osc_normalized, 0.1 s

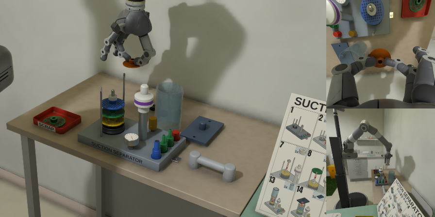R 576 -254 215, 2 3 -100, 40 92 3, 17, tips 0 -23 158, 30 95 176, 0 18 160, -30 95 177. Base. Camera -741 -644 782, 86 18 -47, 24 -97 6

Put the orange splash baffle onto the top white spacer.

[-0.087, 0.015, 0.042, 0.006, -0.002, 0.108, 0.97, 0.000, 0.000, 0.000, 0.000, 0.000, 0.000, 0.000, 0.000, 0.000, 0.000, 0.000, 0.000, 0.000, 0.000, 0.000]
